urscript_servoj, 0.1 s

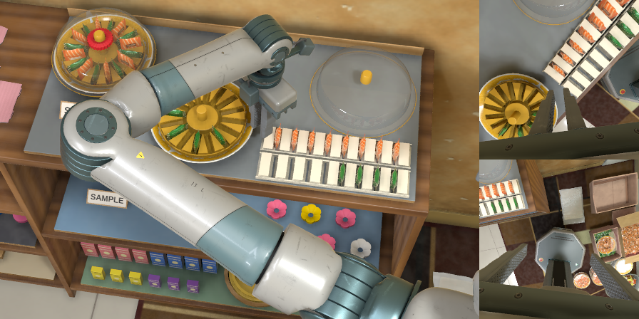R joints 114 5 -68 110 -59 103 -66, 357 65 1145, 0 0 -100, 0 -100 0, 128. L joints 11 103 -12 120 100 -83 4, 400 541 926, 0 2 -100, -39 -92 -1, 18. Torso joints 610. Base. Camera -352 167 2213, 44 25 -86, 47 -88 -1
servoj([1.9833, 0.0863, -1.1786, 1.9262, -1.0240, 1.7924, -1.1564]) # right
rq_move(0) # right
servoj([0.1866, 1.7953, -0.2092, 2.1013, 1.7375, -1.4526, 0.0757]) # left
rq_move(218) # left
set_torso([0.610])
set_base([0.000, 0.000, 0.0000])

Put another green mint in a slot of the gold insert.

servoj([1.9835, 0.0875, -1.1774, 1.9272, -1.0233, 1.7921, -1.1561]) # right
servoj([-0.0771, 1.8235, 0.0491, 2.1745, 1.7577, -1.4095, 0.4043]) # left
set_base([0.000, 0.000, 0.0002])
